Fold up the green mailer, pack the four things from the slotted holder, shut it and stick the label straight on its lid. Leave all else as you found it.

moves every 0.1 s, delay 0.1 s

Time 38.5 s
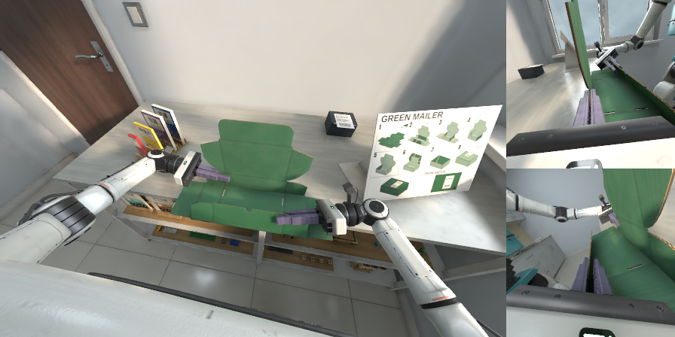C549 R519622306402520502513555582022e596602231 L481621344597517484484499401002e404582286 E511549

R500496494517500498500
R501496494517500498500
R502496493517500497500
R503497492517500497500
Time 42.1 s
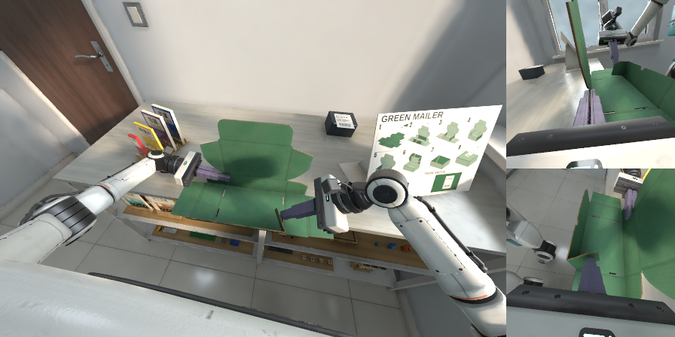C549 R522619307440579515514492599000e605594240 L481621344597516485484500401002e404582286 E511549

R492497499
R508483505501500501500
R520470511503499503500
R526470510506499506500
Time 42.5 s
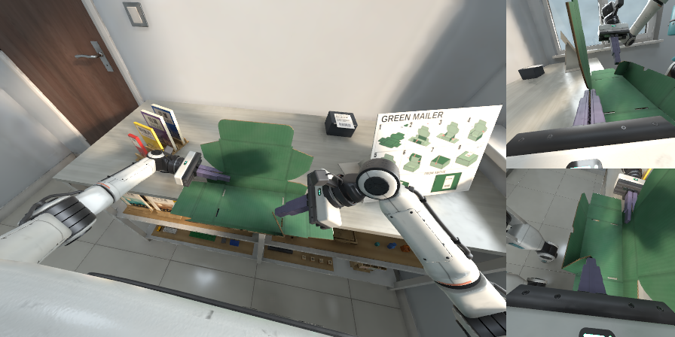C549 R521613308442580514514493599000e602593246 L481621344597517484484500401002e404582286 E511549

R527478508507499507500
R532495514505499503500
R538511524502500498500
R541518528501501495500
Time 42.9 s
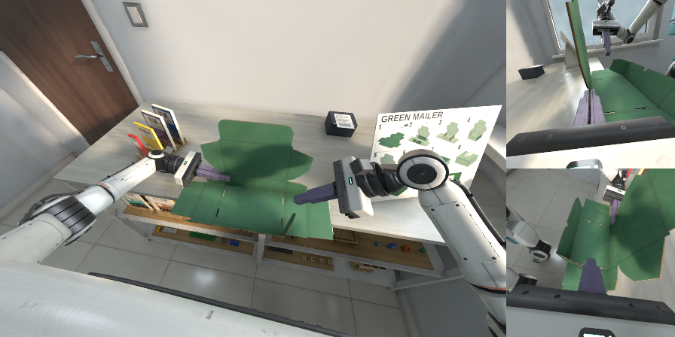C549 R535607314437575520513486598000e609589242 L481621345597517485484500401002e404582286 E511549

R540518527501501495500
R535517525501501495500
R528517525502501496500
R518520533505501497500
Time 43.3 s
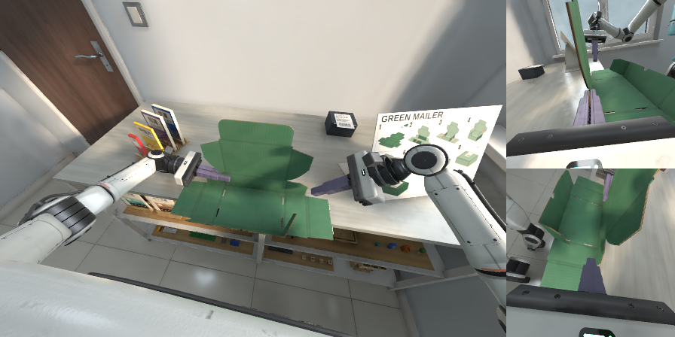C549 R551615326442579521513483598000e611586244 L481621344597517485484500401002e404582286 E511549

R509523539506501499500
R501517529505500500500
R493509515503500502500
R476505509503499508500
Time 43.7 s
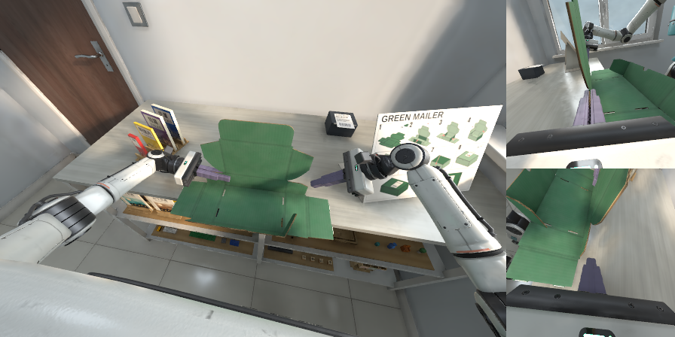C549 R554623339443577527513477596000e607587249 L481621344597517485484499401002e404582286 E511549

R463505504503497512500
R471504483501498508500
R484502464
R483500463
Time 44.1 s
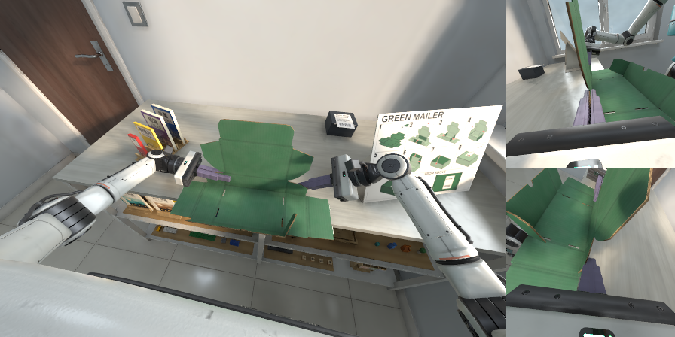C549 R542624335433569527514476596000e603592247 L481621344597517484484499401002e404582286 E511549

R476500472501500498500
R473501484504501495500
R474501492507501493500
R477501498511501493500
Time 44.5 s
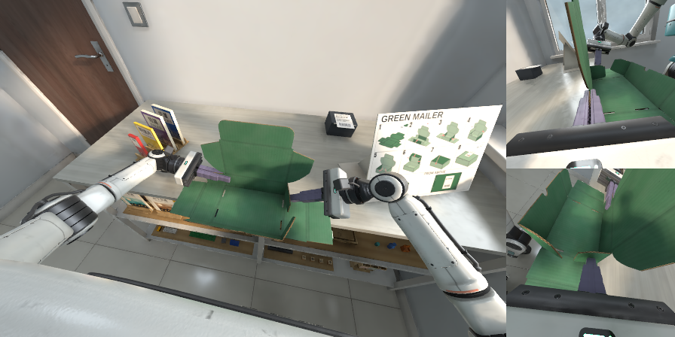C549 R532625325437571532514470594000e604595238 L481621344597517483483499402003e405582286 E511549

R480500503514502493500
R477500509514502492500
R475499516513503492500
R481499516509502495500
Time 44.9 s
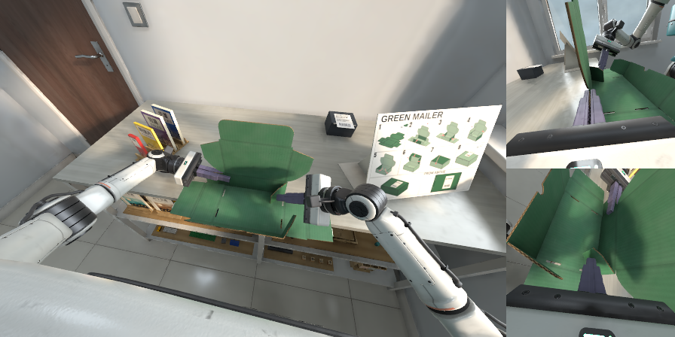C549 R522625327447570548512450586000e599599235 L481621344597517484484499401002e404582286 E511549

R491497510504501498500
R504482499500500500500
R514467487498499503500
R520467484494497507500 L500503500501500501500
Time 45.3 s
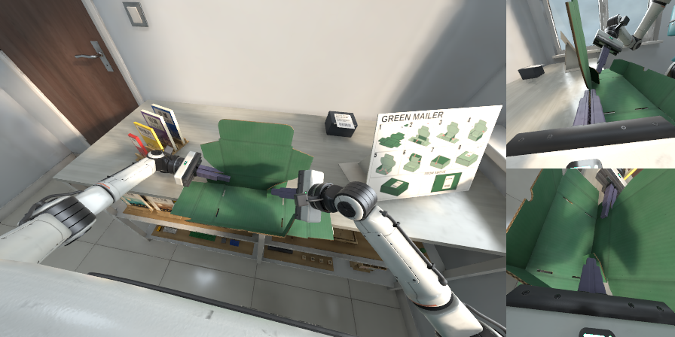C549 R520619329450569552512446583000e595601238 L481621344597517484484499401002e404582286 E511549

R523475483491494511500
R530485480492494510500
R536495476495496507500
R535501476497498506500
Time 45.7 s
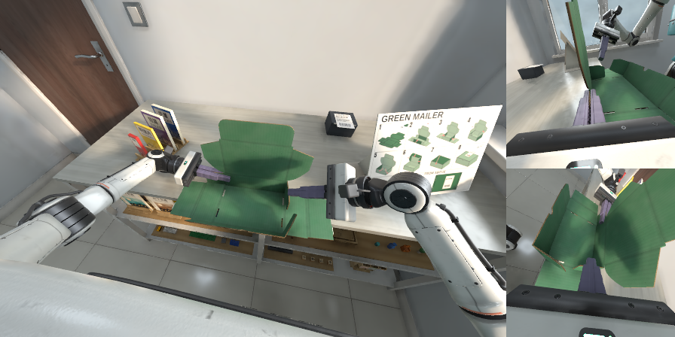C549 R532609321438566541512456589000e606595234 L481621344597517484484499401002e404582286 E511549

R530503479498498504500
R519502487499498502500
R509501494
hold
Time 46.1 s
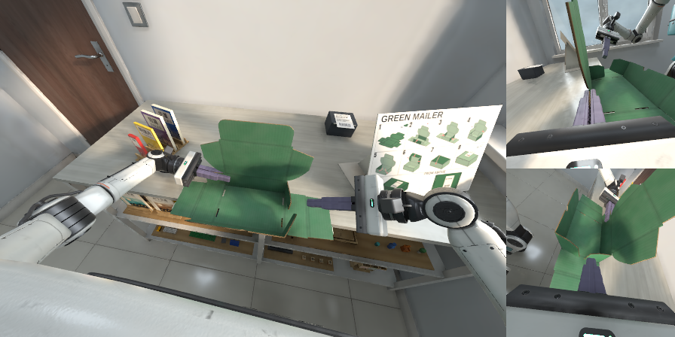C549 R543610313433564538512459590000e614591221 L481621344597517484484500401002e404582286 E511549

hold
hold
R499511480496501506540 L500502501499500500500
R498521459493501511540 L500502501498500501500
R499524452492501511540 L500503501497500501500
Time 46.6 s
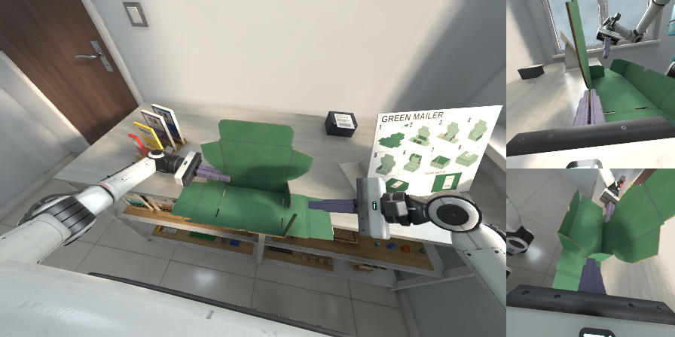C549 R543612309431562537514462591000e615590216 L481621344597517484484499401002e404582286 E511549

R498524453492501511540 L500503502497500501500
R497522458493500512540 L500503502497500501500
R497520465495500512540 L500503501497500501500
R495519474498501514540 L500503501497500501500
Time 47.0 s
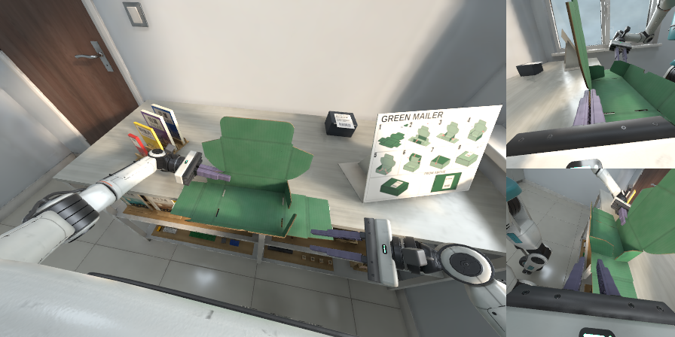C549 R543622289421553531521476595040e614588195 L481621345597517483484494401002e405582287 E511549

R493518480500501517540 L500503501497500501500
R492517484501500517520 L500503501497500501500
R493517487501500516500 L500503501497500501500
R493518494501500516500 L500503501497500501500
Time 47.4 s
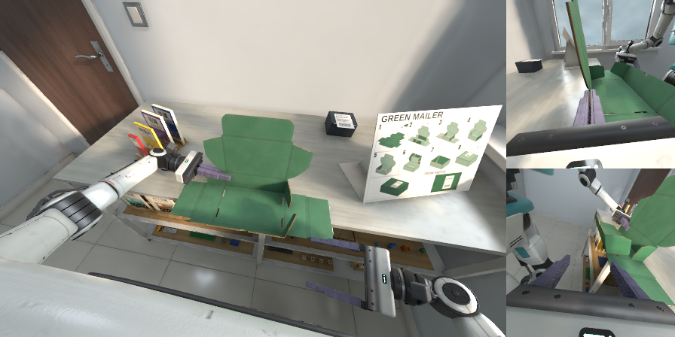C549 R540630279411533532527483595099e605591184 L481621346597517482484489402002e406581288 E511549

R493519500501500517500 L500503501497500501500
R493517502501500515500 L500503501497500501500
R495513505501500511500 L500503501497500501500
R496506523500500508500 L500503501497500501500
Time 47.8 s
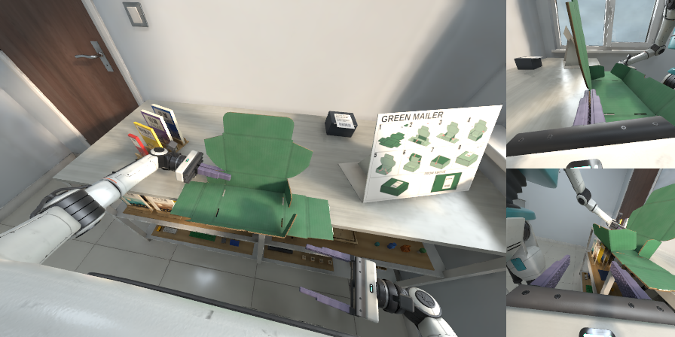C549 R537638277406508533532488594099e594600188 L481621346597517482484484403002e408581289 E511549

R497500539498500505500 L500503501497500501500
R499499531498499502500 L500503501497500501500
R500499514498500499500 L500503501497500501500
R501492504497501492500
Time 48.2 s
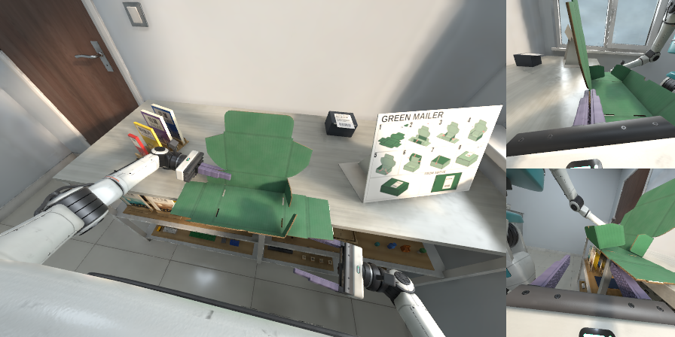C549 R536639289405500532532492595099e591605201 L481621347597517481484479404002e409581291 E511549

R501484501495501486500
R500482501494502483500
R499484502494502483500
R498486503494501484500
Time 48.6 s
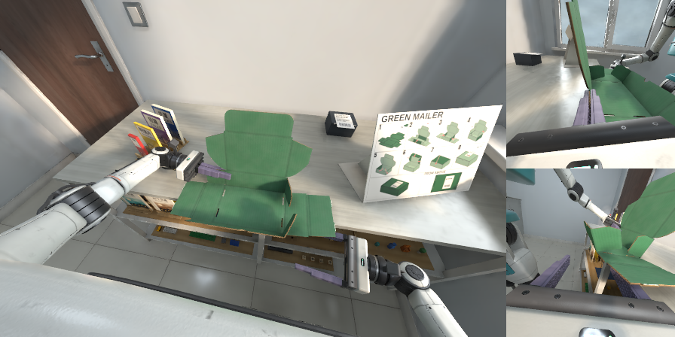C549 R536634290408519533532493594099e599600196 L481621347597516480484477404002e410581291 E511549

R497488504495501484500
R496489504495501483500
R496489504495501484500
R498493503497500490500
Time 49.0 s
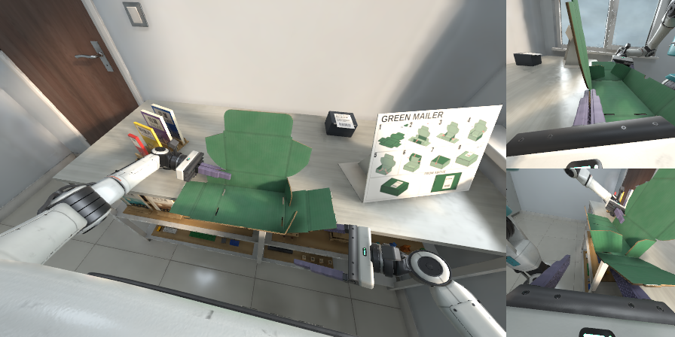C549 R535628292417546532532493594099e610592198 L481621347597516480484477404002e410581291 E511549

R499496502498500495500
R496495505496502492500 L500502499503500501500
R493492510495503487500 L500502498505500500500
R491490513494503484500 L500502497506500500500
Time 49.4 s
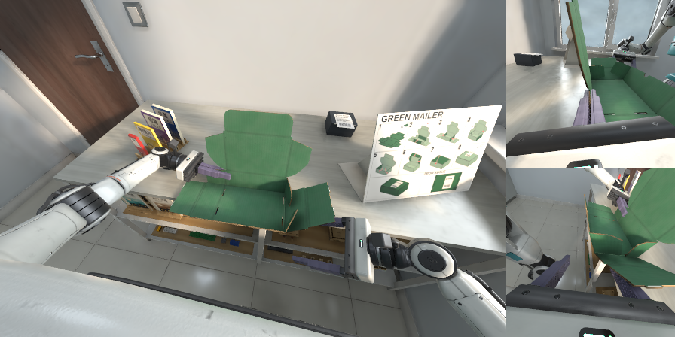C549 R534626293425559530533494594099e614590204 L481621347597516481485479403002e409581291 E511549

R491490513494504483500 L500502497506500501500
R491491512496505484500 L500503497507500501500
R491492509497505484500 L500503498507500501500
R492494508497504485500 L500503497506500501500
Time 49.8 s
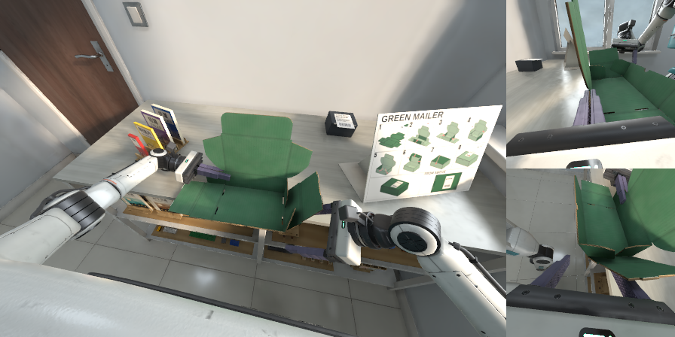C549 R530622298445578529538492592099e611594222 L481621346597516482484487402002e407582288 E511549

R492494510498503487500 L500503497506500501500
R495495520501503486500 L500503497507500501500
R497493530504502484500 L500503498506500501500
R498487522508501485500 L500502498503501500500
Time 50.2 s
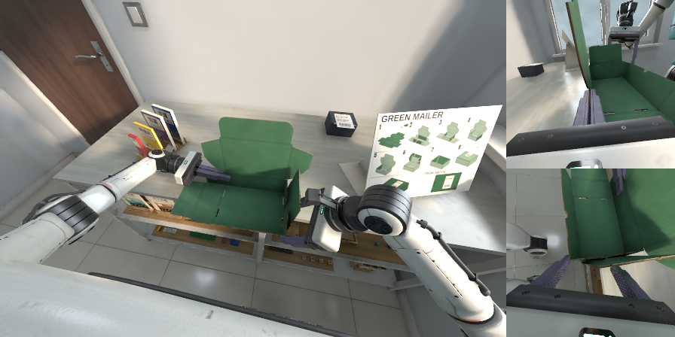C549 R528619304466589531542485589099e601596241 L481621345597517484485497401002e404583286 E511549

R499481507512500488500
R499482500512499491500 L500503498
R497487500508497493500
R491494503502492494500
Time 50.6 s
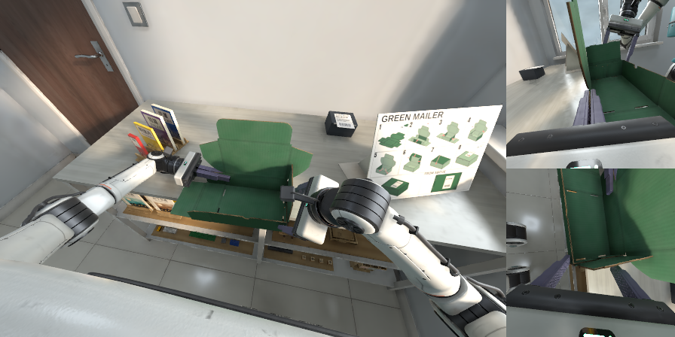C549 R527612309484588545538464585100e595594252 L481621344598515485485499401003e405583286 E511549

R485501505496489494500
R483508506491490493500
R484512505487493492500
R484514504485495492500
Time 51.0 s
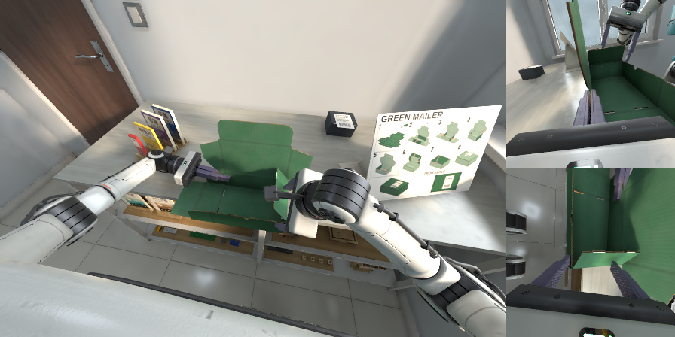C549 R523612311488591540523464590099e589591261 L480621345597517485484500401002e404583286 E511549

R485515503484497492500
R486515503486498493500e476488522 L500502499500500500500
R488514502488498494500e484486519
R493514500490498496500
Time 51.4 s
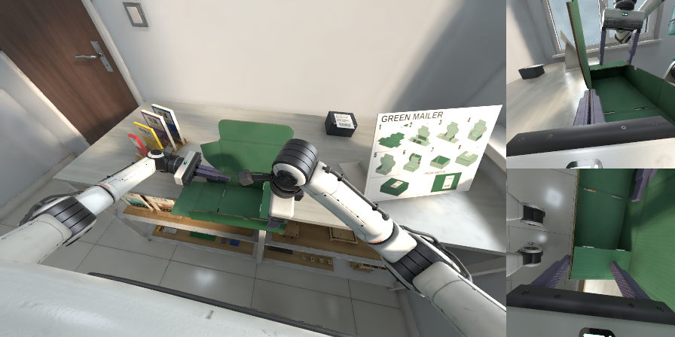C549 R516617313499598519516481597099e577587271 L481621345597517485485500401002e404583286 E511549

R499515499491498498500
R507523496491495497500
R514529493492492496500
R513523490494488498500e514500496
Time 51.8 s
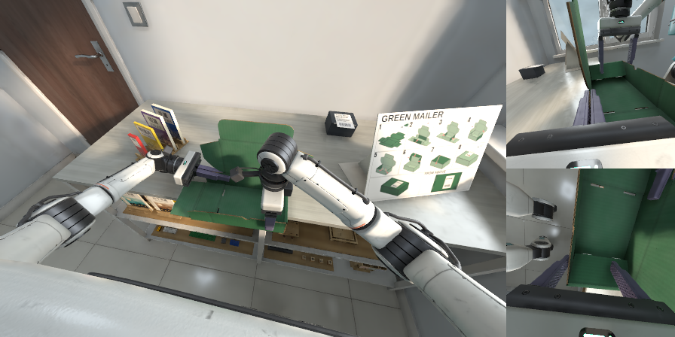C549 R516624312504600506511494599100e573584274 L481621345597517485485500401002e404583285 E511549

R509511489496484500500e521491501
R508504492498482501500e522486504
R508502495499482501500e521485504
R509501496499483501500e520484505
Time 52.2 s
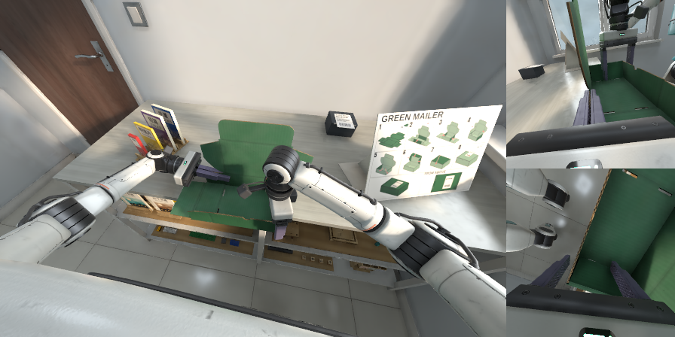C549 R520630308505600501487499599100e581582274 L481621344597517485485500401002e404583285 E511549

R508501497499484501500e518484504
R505501498499490500500e510490502
R502501499499497500500
hold
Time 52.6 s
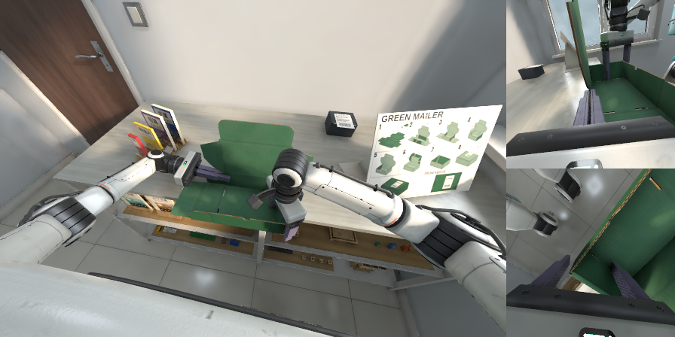C549 R523630307504600502465499594100e587576275 L481621344597517485484500401002e404583285 E511549

hold
R504501499499493500500
R507501499499485500500
R508501501499482500500
